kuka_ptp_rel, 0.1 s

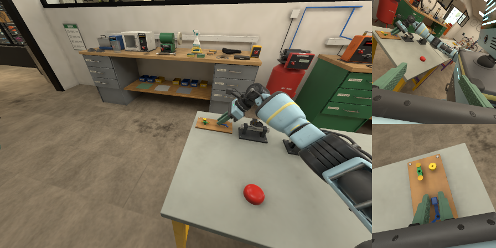R joints 99 31 -47 48 -94 78 -57, 717 -282 28, 27 54 -80, 89 -45 0, 18. L joints 68 40 19 128 -53 92 12, 341 233 314, 5 -97 -24, -91 -14 38, 110. Torso joints 368. Base. Camera 213 -16 432, 78 -14 -61, -18 -98 0

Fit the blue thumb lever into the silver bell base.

R: GRIP(8.7)
